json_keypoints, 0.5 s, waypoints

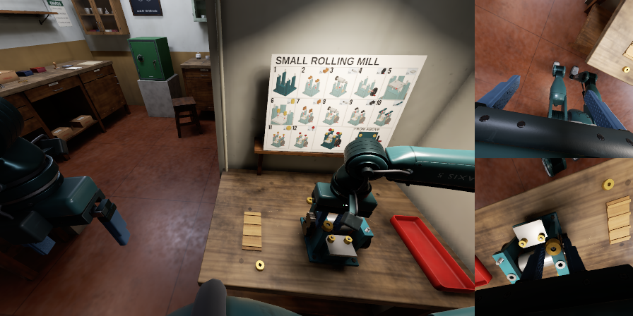R 336 -268 149, 0 0 -100, 28 96 0, 32. L 290 221 270, 0 0 -100, 0 -100 0, 110. Base. Camera 115 -11 556, 78 -9 -61, -12 -99 0
{"right": {"points": [336.7, -268.2, 268.9, 328.9, -292.8, 148.8, 343.8, -242.7, 149.0]}, "left": {"points": [290.2, 221.3, 390.4, 289.7, 155.9, 270.6, 289.6, 285.9, 270.2]}, "base": [0.0, 0.0, 0.000]}

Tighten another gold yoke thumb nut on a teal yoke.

{"right": {"points": [337.0, -268.2, 269.1, 333.9, -277.3, 149.0, 339.1, -257.7, 149.1]}, "left": {"points": [290.3, 221.5, 390.1, 289.7, 156.0, 270.4, 289.6, 286.0, 269.9]}}
